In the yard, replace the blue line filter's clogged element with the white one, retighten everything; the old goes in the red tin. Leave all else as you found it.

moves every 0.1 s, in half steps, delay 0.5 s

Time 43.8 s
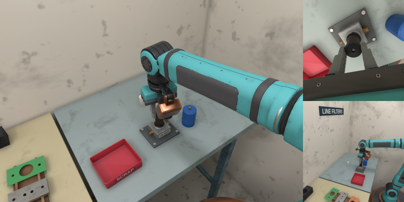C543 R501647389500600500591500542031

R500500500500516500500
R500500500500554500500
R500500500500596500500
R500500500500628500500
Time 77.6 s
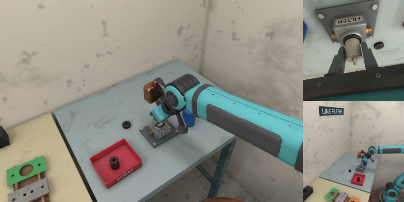C543 R500656391469588537423500436044

R507426485510470488500
R497416489512456481500
R462440502507444473500
R425476519500434467504
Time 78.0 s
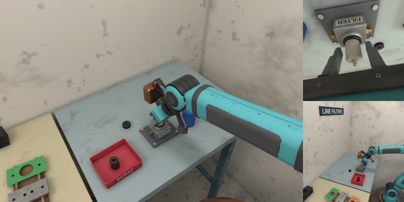C543 R500656391469588536424500435050

R397512531492430460500
R387532535488428458500
R388546534484428459500
R392554532481428460503
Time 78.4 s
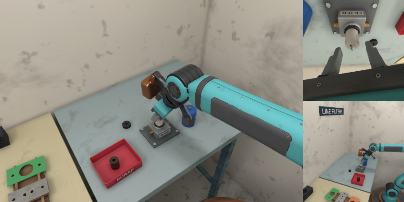C543 R500645389469588536436509423050

R406568529479430462500
R422576522477434465500
R448574513479444472500
R471564506485456481500
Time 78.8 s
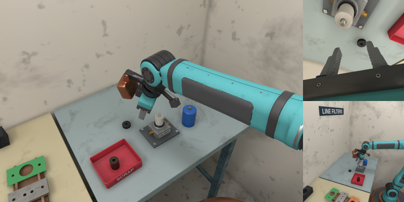C543 R485646393478595522472516405054

R489540502492474489500
R498520500495486495500
hold
hold
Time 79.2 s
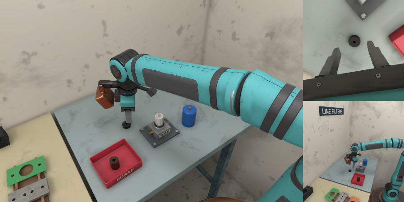C543 R470656398493600506512507401057

hold
hold
R501516498
R501532498
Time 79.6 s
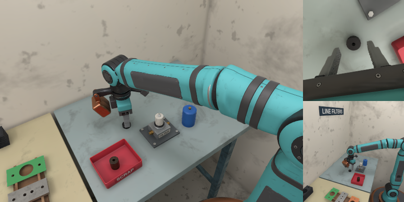C543 R468663398500600500527500404057

R501542498
R501540498
R501528498
hold
hold
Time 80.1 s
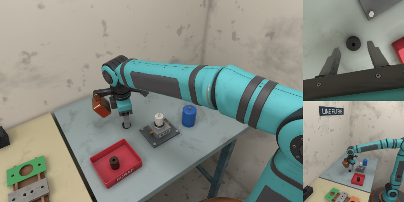C543 R468664398500600500528500404057

R502502499500500500460
R502500499500500500460
R502500499500500500460
R501500498500500500490
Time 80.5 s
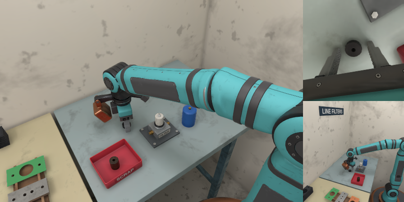C543 R468671398500600500528500404057

R501500498500500500490
R501500498500500500490
hold
hold
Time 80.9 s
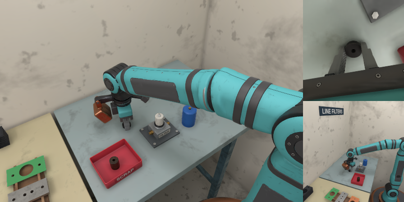C543 R468671398500600500528500404031

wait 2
R502470501500474500500
R502436499500444500500
R504396499502408501500
R510374498502382501500
R535370490500368500500
R566382482500364500500
R601410471500364500500
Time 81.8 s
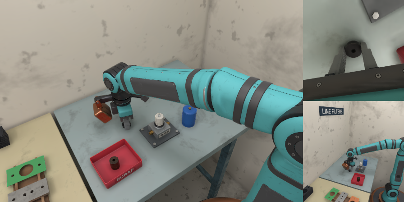C543 R468668398500600500538500408031

R626438464502368499500
R636466460501372497500
R634486463502380498500
R607510469500406498500
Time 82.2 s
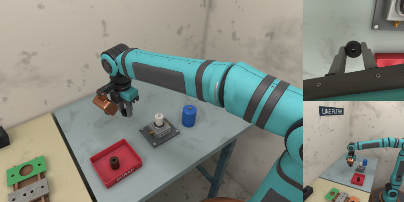C543 R470651398500600500582500443031

R571524480500438498500
R538526488501466498500
hold
hold
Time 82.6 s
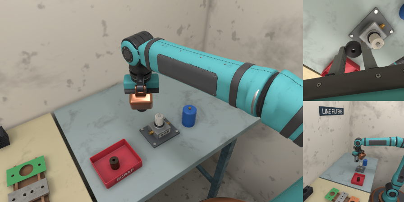C543 R492641392499600500598501520031

hold
hold
hold
R500502500500516500500
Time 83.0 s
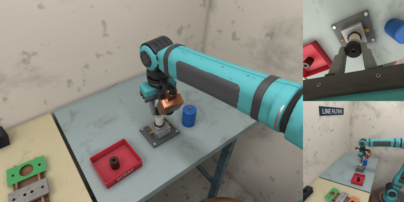C543 R500644389500600500589500546031

R500506500500532500500
R500510500500544500500
R500512500500548500500
R500514500500550500500
R500512500500548500500
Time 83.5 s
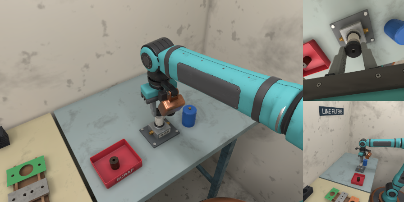C543 R501644389500600500589500545031

R502508498500536500500
hold
hold
hold
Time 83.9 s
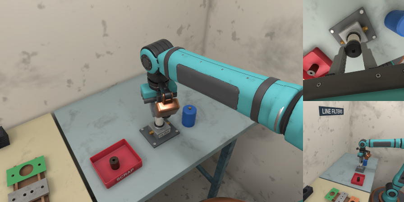C543 R501646389500600500597500525031

hold
hold
R500506500500546500500
R500506500500592500500
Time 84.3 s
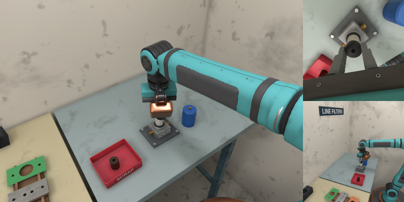C543 R501647389500600500600500506031

R500504500500630500500
R502504500500644500500
R502504499500650500500
R502504499500652500500
R502504499500652500500
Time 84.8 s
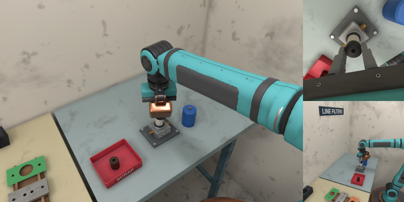C543 R501647389500600500600500495031

R501504498500652500500
R501504498500654500500
R502504499500654500500
R502504498500654500500
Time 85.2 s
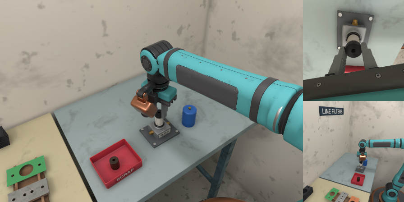C543 R501647389500600500575500434031

R502504498500652500500
R501504497500652500500
R502504499500652500500
R501502499500654500500
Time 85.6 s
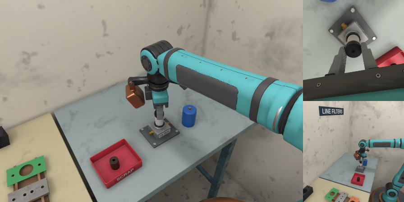C543 R501647389500600500491500400031

R501502498500654500500
R501502498500654500500
R500502498500654500500
R502502498500652500500
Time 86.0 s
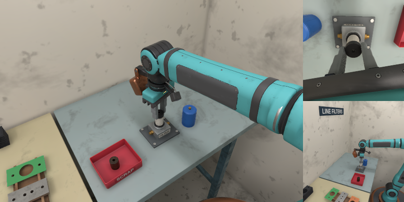C543 R501647389500600500427500431031

R501502498500652500500
R501502497500652500500
R500502497500654500500
R500502497500654500500
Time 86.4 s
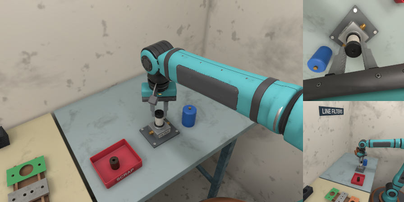C543 R501647389500600500400500508031

R501502498500654500500
R500502498500654500500
R500500498500646500500
R500500498500606500500
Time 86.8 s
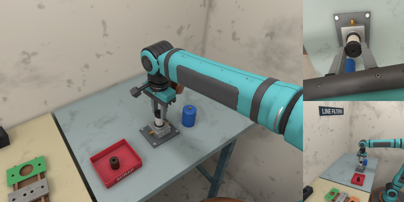C543 R501647389500600500439500579031

R499500498500562500500
hold
hold
hold
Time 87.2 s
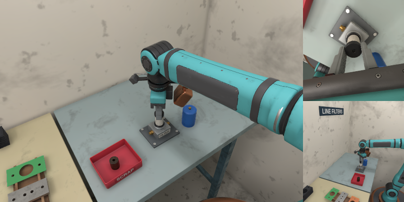C543 R501647389500600500528500596031

hold
R502500499500496500512
R502500499500486500500
R502500499500446500500
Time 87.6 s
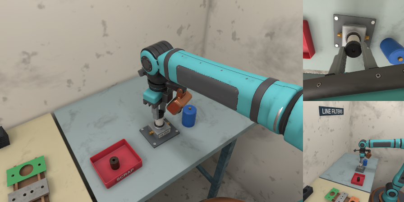C543 R501647389500600500560500580031

R502500499500404500500
R499500498500372500500
R499500498500358500500
R500500498500352500500
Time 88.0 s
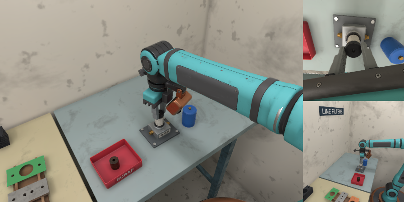C543 R501647389500600500561500580031

R502500500500350500500
R502500498500350500500
R503498499500350500500
R501498498500348500500
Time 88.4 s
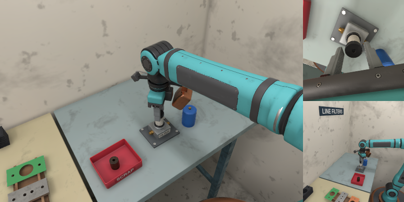C543 R501647389500600500515500599043

R500498500500348500500
R500500500501348502500
R500500500501350502500
R502498498500350502500
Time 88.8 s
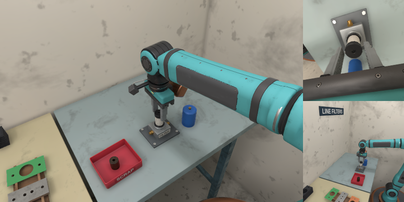C543 R501647389500600500438500579043

R502498498500350500500
R502498499500348500500
R501500498500348500500
R500500500500348500500
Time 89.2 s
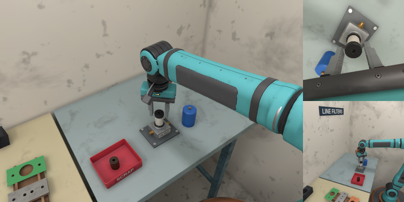C543 R501647389500600500400500497043

R500500500500350500500
R502498499500350500500
R502498499500350500500
R502498498500348500500
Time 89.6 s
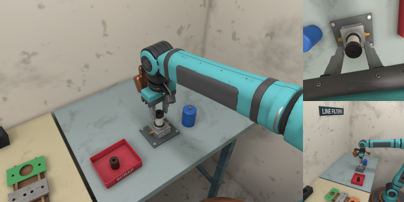C543 R501647389500600500427500432043

R500500500500348500500
R500500500500348500500
R500500500498350499500
R501498499499350499500
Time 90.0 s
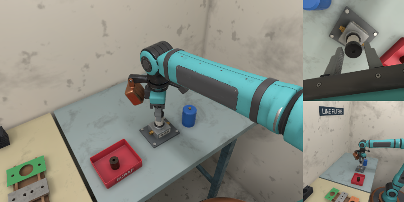C543 R501647389500600500500500400043

R502498499500350500500
R502498499500350500500
R502500500500356500500
R500500498500392500500
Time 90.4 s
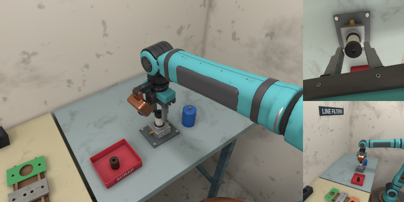C543 R501647389500600501574500433043

R500500498500440500460
R501498498500514500460
R501498498500578500468
R501500498500622500500
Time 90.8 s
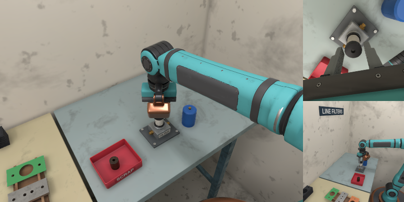C543 R501647389500600500598500518043

R501500498500642500500
R500500498500650500500
R502500500500652500500
R502500499500652500500
